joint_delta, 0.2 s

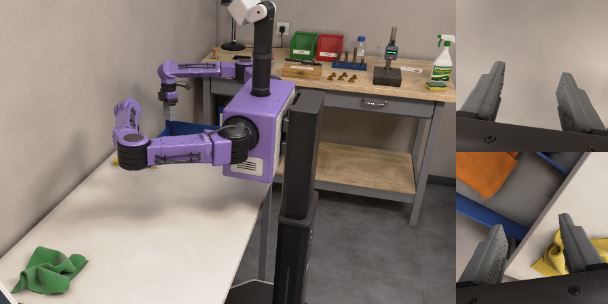R joints 85 61 94 84 -55 -108 13, 554 -371 281, -1 5 -100, -70 71 5, 57. L joints 93 39 87 103 -54 -107 14, 487 118 295, 0 0 -100, 99 11 0, 57. Torso joints 746. Base. Camera -303 1505 1159, 26 -85 -46, -95 -30 2

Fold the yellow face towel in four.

R487474517501497509396497 L492367500407491514548496 B500500500
